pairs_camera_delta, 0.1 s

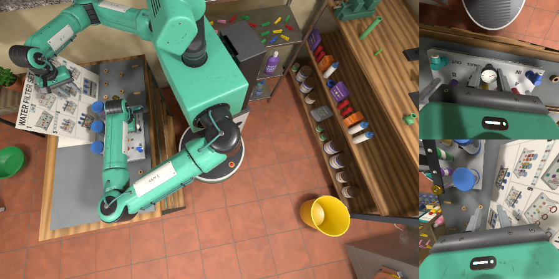R -607 -211 825, 1 32 95, -89 43 -13, 37. L -363 -57 937, 2 31 95, 18 93 -31, 34. Base. Camera 1836, -1 -31 -95

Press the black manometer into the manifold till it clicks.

R: position x=+0 y=+0 z=+0 | L: position x=+1 y=+4 z=+12 rotation rx=+0.0 ry=-0.1 rz=+0.0 grip=-12 | base forward=+0 left=+0 turn_left=+0.0
